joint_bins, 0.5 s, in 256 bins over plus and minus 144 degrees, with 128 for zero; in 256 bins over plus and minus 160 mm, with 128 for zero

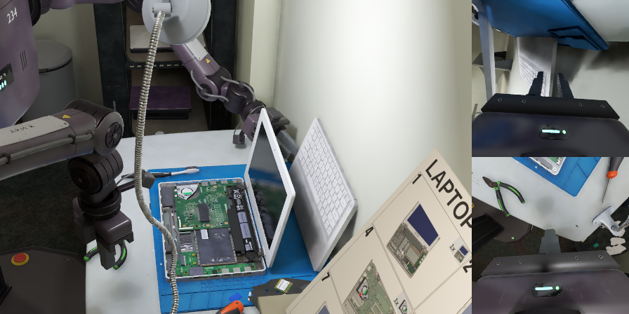R joints 104 49 -114 126 -73 -1 110, 368 -182 120, 1 0 -100, 82 -58 0, 0. L joints 66 58 -118 70 37 23 -78, 635 289 78, 74 -63 -23, 58 78 -25, 28. Torso joints 559. Base. Camera 718 -893 916, -14 79 -59, 98 21 4

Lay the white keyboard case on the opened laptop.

128 128 128 128 128 128 128 0 124 123 130 121 133 132 127 65 128 128 128 128
